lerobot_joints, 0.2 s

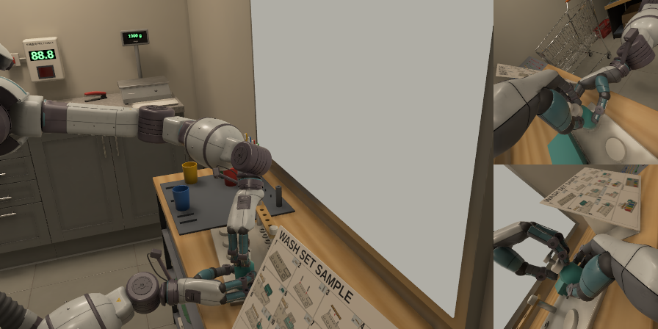R joints 23 26 -15 114 -39 -32 149, 732 -231 63, 85 53 -9, 53 -85 -1, 45, tips 22 27 153, 34 92 155, 9 92 154. L joints 106 8 -86 68 108 -64 -56, 741 -227 117, 2 -1 -100, 31 95 0, 26, tips 22 -34 153, 34 -79 154, 8 -81 154. Torso joints 437. Base. Camera 613 -1239 762, 14 92 -36, 98 -17 -5
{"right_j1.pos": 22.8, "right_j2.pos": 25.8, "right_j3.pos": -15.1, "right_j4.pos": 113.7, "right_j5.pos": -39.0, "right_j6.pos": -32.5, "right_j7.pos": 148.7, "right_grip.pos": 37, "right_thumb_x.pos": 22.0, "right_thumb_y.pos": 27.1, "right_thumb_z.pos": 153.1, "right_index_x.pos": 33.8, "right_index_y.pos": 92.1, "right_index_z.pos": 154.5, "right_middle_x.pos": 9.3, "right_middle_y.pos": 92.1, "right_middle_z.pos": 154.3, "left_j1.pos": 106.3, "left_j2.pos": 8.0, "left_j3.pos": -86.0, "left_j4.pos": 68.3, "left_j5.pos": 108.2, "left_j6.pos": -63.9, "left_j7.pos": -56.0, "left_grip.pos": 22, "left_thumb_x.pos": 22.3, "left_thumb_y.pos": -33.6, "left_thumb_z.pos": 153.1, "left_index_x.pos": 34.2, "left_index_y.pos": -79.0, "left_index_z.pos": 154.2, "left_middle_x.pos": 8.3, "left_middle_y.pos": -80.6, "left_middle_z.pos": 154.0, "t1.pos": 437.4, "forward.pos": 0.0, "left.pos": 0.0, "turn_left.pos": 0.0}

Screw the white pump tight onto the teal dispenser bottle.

{"right_j1.pos": 22.9, "right_j2.pos": 25.9, "right_j3.pos": -15.1, "right_j4.pos": 113.8, "right_j5.pos": -38.9, "right_j6.pos": -32.4, "right_j7.pos": 148.7, "right_grip.pos": 25, "right_thumb_x.pos": 23.0, "right_thumb_y.pos": 55.0, "right_thumb_z.pos": 145.9, "right_index_x.pos": 32.2, "right_index_y.pos": 76.8, "right_index_z.pos": 151.4, "right_middle_x.pos": 8.6, "right_middle_y.pos": 77.3, "right_middle_z.pos": 149.6, "left_j1.pos": 106.1, "left_j2.pos": 1.3, "left_j3.pos": -83.9, "left_j4.pos": 56.2, "left_j5.pos": 113.5, "left_j6.pos": -79.6, "left_j7.pos": -79.6, "left_grip.pos": 9, "left_thumb_x.pos": 23.1, "left_thumb_y.pos": -51.8, "left_thumb_z.pos": 148.1, "left_index_x.pos": 32.8, "left_index_y.pos": -70.5, "left_index_z.pos": 152.1, "left_middle_x.pos": 8.6, "left_middle_y.pos": -72.7, "left_middle_z.pos": 151.2, "t1.pos": 436.5, "forward.pos": 0.0, "left.pos": 0.0, "turn_left.pos": 0.0}
